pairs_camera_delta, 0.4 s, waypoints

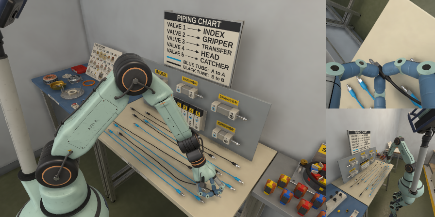R 209 344 834, 45 87 20, -66 17 73, 9, tips 0 -12 131, 12 5 132, -12 5 132. Base. Camera 799, 0 -84 -55

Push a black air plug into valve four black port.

position x=-38 y=-84 z=+80 rotation rx=+5.4 ry=-22.5 rz=-10.1 grip=-9 thumb thumb_x=+0 thumb_y=+0 thumb_z=+1 index index_x=-7 index_y=+0 index_z=-4 middle middle_x=+6 middle_y=-1 middle_z=-3
